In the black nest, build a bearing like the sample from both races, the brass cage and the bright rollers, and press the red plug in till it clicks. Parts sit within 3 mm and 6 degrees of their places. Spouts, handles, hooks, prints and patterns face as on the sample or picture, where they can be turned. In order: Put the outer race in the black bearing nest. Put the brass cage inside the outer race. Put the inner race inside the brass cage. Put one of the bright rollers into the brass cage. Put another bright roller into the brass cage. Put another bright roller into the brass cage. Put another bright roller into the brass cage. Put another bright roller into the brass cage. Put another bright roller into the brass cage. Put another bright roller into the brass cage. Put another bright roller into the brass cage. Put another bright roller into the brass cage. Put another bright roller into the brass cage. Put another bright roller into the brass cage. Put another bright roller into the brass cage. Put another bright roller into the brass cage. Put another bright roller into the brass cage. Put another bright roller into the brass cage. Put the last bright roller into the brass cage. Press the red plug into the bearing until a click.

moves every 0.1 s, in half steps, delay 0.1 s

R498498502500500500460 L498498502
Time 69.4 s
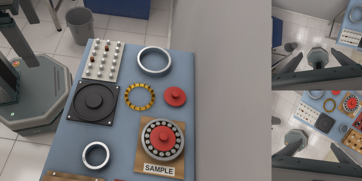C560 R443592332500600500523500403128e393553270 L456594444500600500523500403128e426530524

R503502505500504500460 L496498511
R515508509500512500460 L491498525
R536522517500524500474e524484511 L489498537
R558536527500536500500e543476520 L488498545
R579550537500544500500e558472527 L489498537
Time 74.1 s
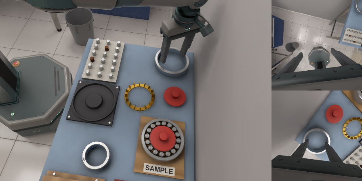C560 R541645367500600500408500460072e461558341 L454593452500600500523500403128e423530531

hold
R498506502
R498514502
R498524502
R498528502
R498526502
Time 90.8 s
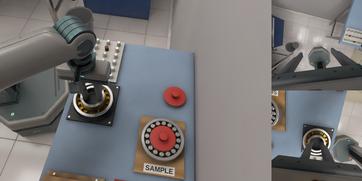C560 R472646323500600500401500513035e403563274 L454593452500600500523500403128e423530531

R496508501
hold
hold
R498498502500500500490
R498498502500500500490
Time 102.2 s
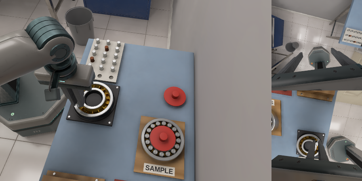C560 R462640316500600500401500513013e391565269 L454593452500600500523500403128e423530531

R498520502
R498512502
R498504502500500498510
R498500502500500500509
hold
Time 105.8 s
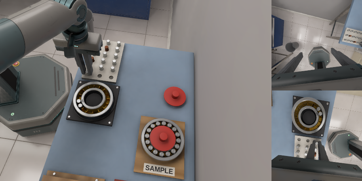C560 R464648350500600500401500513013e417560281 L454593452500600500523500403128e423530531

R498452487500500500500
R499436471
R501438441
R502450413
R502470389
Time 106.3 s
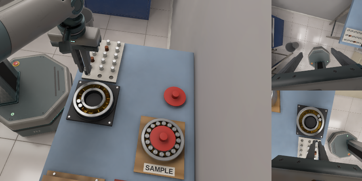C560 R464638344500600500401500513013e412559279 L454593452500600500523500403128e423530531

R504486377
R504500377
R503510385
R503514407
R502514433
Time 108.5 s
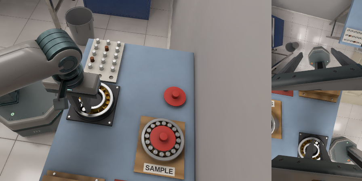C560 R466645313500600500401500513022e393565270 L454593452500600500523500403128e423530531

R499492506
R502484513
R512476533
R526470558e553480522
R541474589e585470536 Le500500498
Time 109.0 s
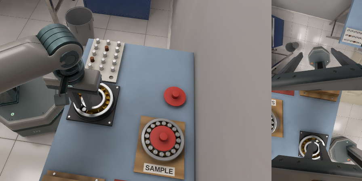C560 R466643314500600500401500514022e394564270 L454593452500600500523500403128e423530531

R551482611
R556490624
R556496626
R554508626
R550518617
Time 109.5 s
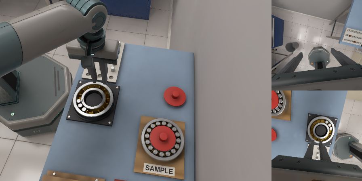C560 R478640339500600500401500513022e414558280 L455593452500600500523500403128e423530531

R540524593e583490566
R528524566
R513518537
hold
hold
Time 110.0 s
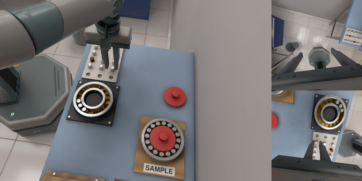C560 R485644354499600500401500513022e430556292 L455593452500600500523500403128e423530531

hold
R500496502
hold
R500500502
R498506502
R498512502
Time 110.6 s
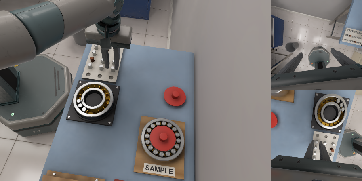C560 R486645355500600500401500513022e431556293 L454593452500600500523500403128e423530531

R498514502
R498512502
hold
hold
hold
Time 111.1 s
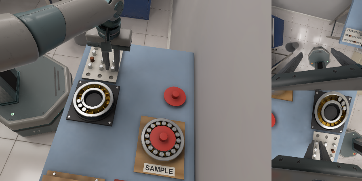C560 R486648355500600500401500513022e431557293 L454593452500600500523500403128e423530531

R498498502500500500488
hold
hold
hold
R498492500500500500496
R498482500
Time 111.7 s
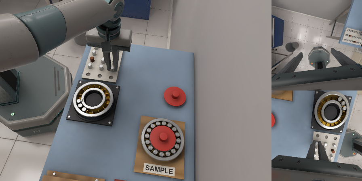C560 R486648355500600500401500513013e431557293 L454593452500600500523500403128e423530531

R495466495
R491448484
R483440460
R474446434
R464462410
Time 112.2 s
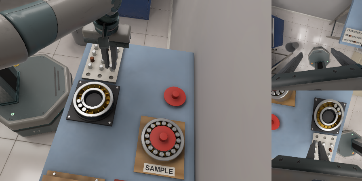C560 R485641352500600500401500513013e428556290 L454593452500600500523500403128e423530531

R458480395
R456492386
R456496384
R456500386
R457502390
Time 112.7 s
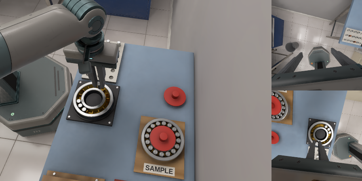C560 R476637328500600501401500513013e411559278 L454593452500600500523500403128e423530531

R463506406
R473508428
R482508456
R490504478
hold
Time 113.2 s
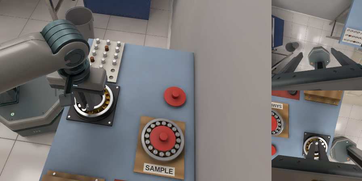C560 R470638312500600500401500513013e396563271 L454593452500600500523500403128e423530531

hold
hold
R498504502
R498510502
R498518502
R498524502
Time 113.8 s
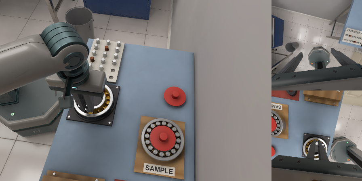C560 R470639311500600500401500513013e395563271 L454593452500600500523500403128e423530531

R498524502
R497520504
hold
R498504502500500498510
R498498502500500498509
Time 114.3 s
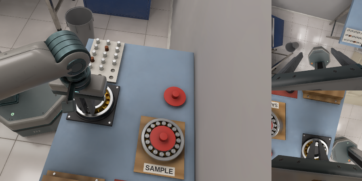C560 R470644311500600500401500513013e396564271 L454593452500600500523500403128e423530531

R498498502
hold
R499496504
R499484514
R501472529
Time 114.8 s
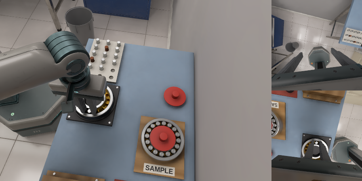C560 R470644311500600500401500513022e396564271 L454593452500600500523500403128e423530531

R504462558
R507462585e554476524 Le503502494
R509474605e571470533
R511490616
R510508620
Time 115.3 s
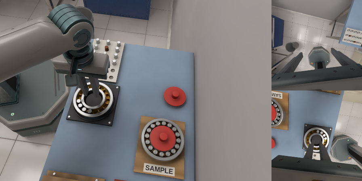C560 R472639326500600500401500513022e403561274 L454593452500600500523500403128e423530531

R510520622
R510526620
R510526612
R508522589
R503514564
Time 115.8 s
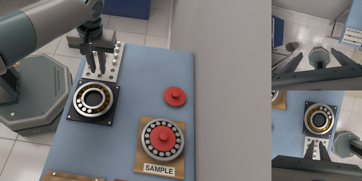C560 R475643350500600500401500514022e420557284 L454593452500600500523500403128e423530531

R500506535
R497502516
R497498506500500500500
R498498502
hold
hold
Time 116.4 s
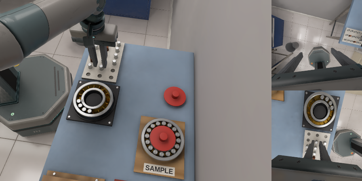C560 R475645356500600500401500513022e426557289 L454593452500600500523500403128e423530531

R500504502
R500508502
R498514502e509498508
R498514502
R498510502
hold
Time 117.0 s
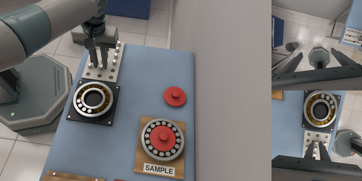C560 R475647356500600500401500513022e427557289 L454593452500600500523500403128e423530531

hold
hold
R498498502500500500488
hold
hold
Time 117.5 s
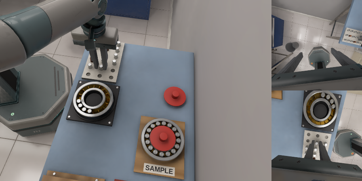C560 R475648356500600500401500513013e427557289 L454593452500600500523500403128e423530531

hold
R498492502
R498482502500500500496
R497466493
R497448483
R497440459
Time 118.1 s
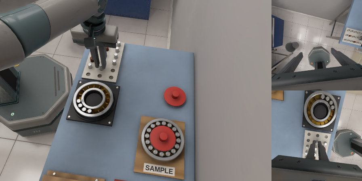C560 R475645356500600500401500513013e427557289 L454593452500600500523500403128e423530531

R496446432
R497462408
R496480389
R497492382
R496496379
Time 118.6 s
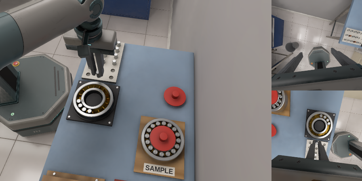C560 R475637342500600500401500513013e416557281 L454593452500600500523500403128e423530531

R496500381
R496504387
R497506404
R497508426
R496506455
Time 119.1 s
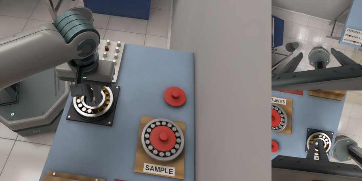C560 R475637317500600501401500513013e402561273 L454593452500600500523500403128e423530531

R496504477
hold
hold
hold
R498504502
R497510504
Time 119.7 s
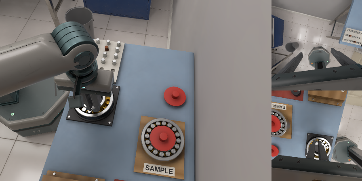C560 R475639311500600500401500513013e399562272 L454593452500600500523500403128e423530531

R497518504
R498522502
R498522502
R498520502
R498512502
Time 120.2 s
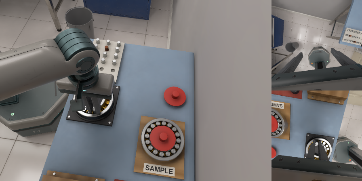C560 R475643311500600500401500513013e400563272 L454593452500600500523500403128e423530531

R498504502500500498510
R498498502500500498509
hold
hold
hold
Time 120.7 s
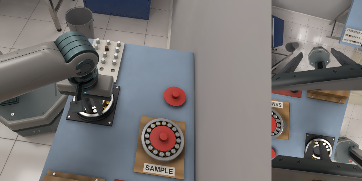C560 R475645311500600500401500513022e400563272 L454593452500600500523500403128e423530531

R497492506
R496484511
R491480537
R484478564e526486511 Le503504496
R478484598
R472490621
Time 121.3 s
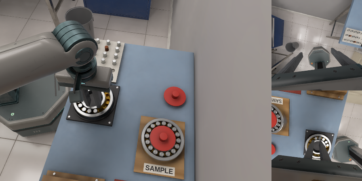C560 R473642318500600500401500513022e401562273 L454593452500600500523500403128e423530531

R469498637
R466506640
R466510638e579478547
R468516628e580480551
R475514603
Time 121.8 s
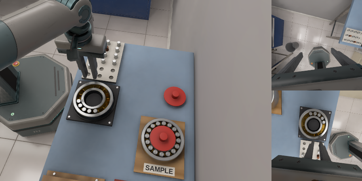C560 R467643345501600500401501513022e413559279 L454594452500600500523500403128e423530531

R481510572
R488506541
hold
hold
hold
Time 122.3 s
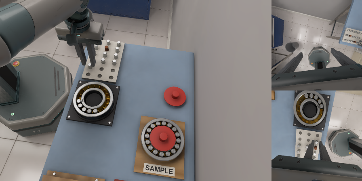C560 R465645357500600500401500514022e423557286 L454593452500600500523500403128e423530531

hold
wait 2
R498502502
R500508502
R500514502
R500514502
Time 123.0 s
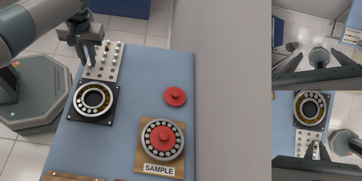C560 R465646357500600500401500513022e423557286 L454593452500600500523500403128e423530531

R498510502
hold
hold
hold
R498498502500500500488
hold
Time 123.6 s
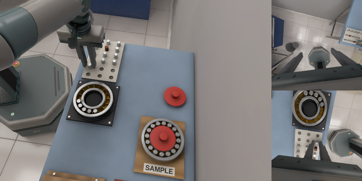C560 R465648357500600500401500513022e423558286 L454593452500600500523500403128e423530531

hold
hold
R498492502
R498482502500500500497
R499466494500500500497
R503448482500500500505
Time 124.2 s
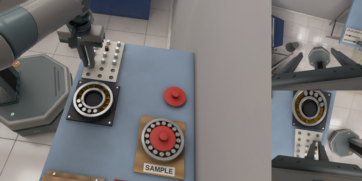C560 R465647358500600500401500513013e423558286 L454593452500600500523500403128e423530531

R511442461
R521448433
R527462407
R532480392
R534490384e451506471
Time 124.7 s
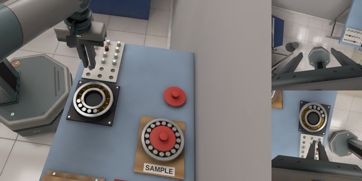C560 R468638348500600501401500513013e416557281 L454593452500600500523500403128e423530531

R536496383
R536498383
R533504388
R528506403
R522508427
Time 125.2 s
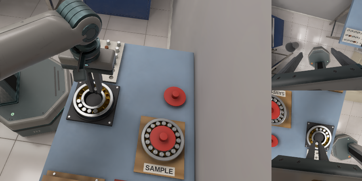C560 R476637324500600501401499513013e406559275 L454593452500600500523500403128e423530531

R513508454
hold
hold
hold
hold
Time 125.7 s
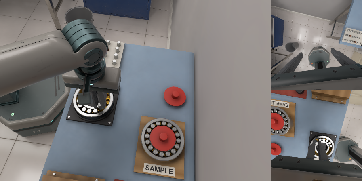C560 R479639313500600501401500513013e404561274 L454593452500600500523500403128e423530531

R498504502
R498510502
R498518502
R498522502
R498522502
R498520502
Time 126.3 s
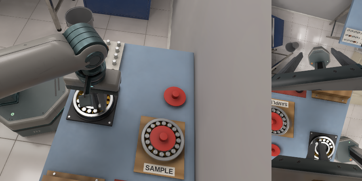C560 R479642313500600500401500513013e404561274 L454593452500600500523500403128e423530531

hold
R498504502500500500510
R498498502500500500509
hold
hold
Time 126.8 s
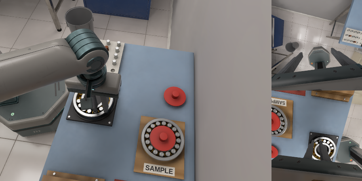C560 R479644313500600500401500513022e404562274 L454593452500600500523500403128e423530531

R497496504
R499488516
R502480533
R508472565
R512472592e559476533
R515480615
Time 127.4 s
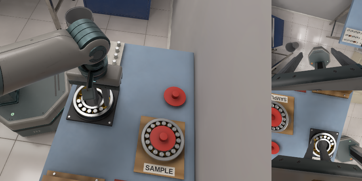C560 R480642320500600500401500513022e407561276 L454593452500600500523500403128e423530531

R517492627
R518506632
R518514633
R517518629e590486574
R514518621
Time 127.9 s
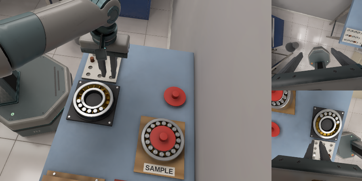C560 R484642346500600500401500513022e423557286 L454593452500600500523500403128e423530531

R512514598
R508510569
R503504539
hold
hold
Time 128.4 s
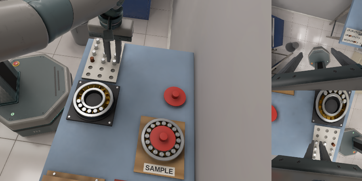C560 R486645362500600500401500513022e435555297 L454593452500600500523500403128e423530531

hold
hold
R498504502
R498510502
R498514500
R498514500
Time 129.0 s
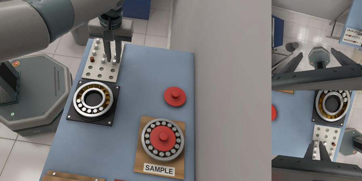C560 R486646362500600500401500513022e436555298 L454593452500600500523500403128e423530531

hold
R498504502
hold
R498498502498500500488
hold
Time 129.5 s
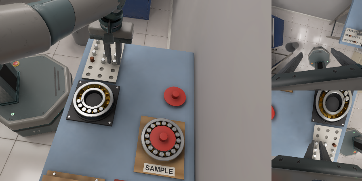C560 R487648362500600500401500513022e436556298 L454593452500600500523500403128e423530531

hold
hold
R498496502
R498488502500500498496
R498476500
R496456489
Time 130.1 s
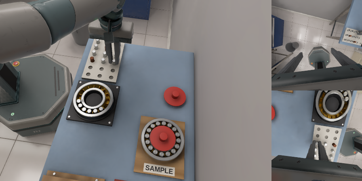C560 R487647362500600500401500513013e436556298 L454593452500600500523500403128e423530531

R495442473
R492442444
R489454417
R485472395e435502443
R485486383e433508445
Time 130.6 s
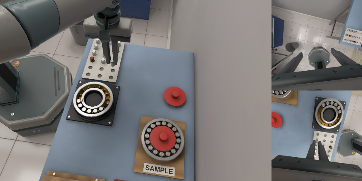C560 R486637352501600500401501513013e430554292 L454593452500600500523500403128e423530531

R484494379e434514449
R486498379e435516453
R485502383
R486506390
R488508412
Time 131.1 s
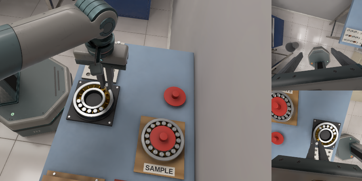C560 R483637330500600500401500513013e414557280 L454593452500600500523500403128e423530531

R491508437
R494504466
hold
hold
hold
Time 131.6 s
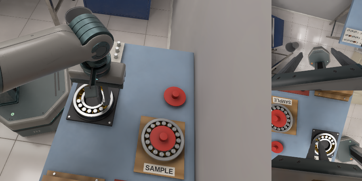C560 R482639317500600500401500513013e407559276 L454593452500600500523500403128e423530531

R498498502
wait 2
R498504502
R498510502
R498518502
R498522502
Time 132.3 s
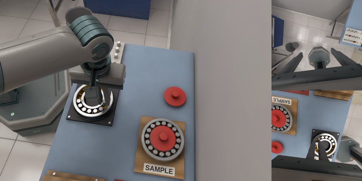C560 R482640317500600500401500513013e407560276 L454593452500600500523500403128e423530531

R498522502
R498520502
hold
R498504502500500500510
R498500502500500500509
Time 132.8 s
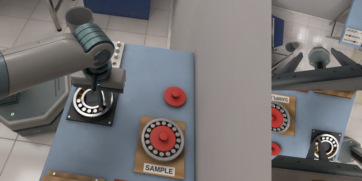C560 R482644317500600500401500513018e408561276 L454593452500600500523500403128e423530531

R497496504
R495488515
R494478531
R491472561
R488472589e538480523
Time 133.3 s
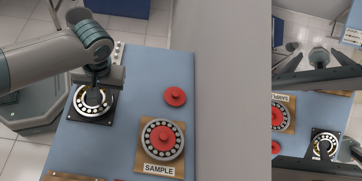C560 R482643318500600500401500514022e409560277 L454593452500600500523500403128e423530531

R484480611
R482492621
R481506627
R481514627
R481518625e573488556
